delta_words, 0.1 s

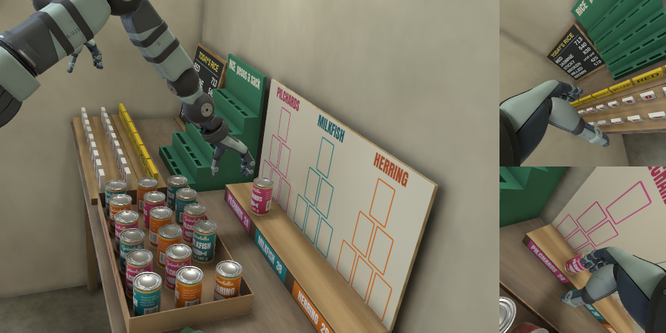R 7 505 1045, 0 100 0, 91 -1 42, 64, tips 13 1 104, 18 77 105, 3 78 105, -10 78 102. L -437 362 1344, 0 100 0, -61 0 -79, 81, tips 13 10 103, 18 -89 104, 3 -89 105, -11 -90 102. Base. Camera 669, 5 42 91, 99 -11 0

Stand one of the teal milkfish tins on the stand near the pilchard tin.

R left 50 down 16 away 2 cw 17 close 1t500500500m500500500r500500500 L away 1 B500500500
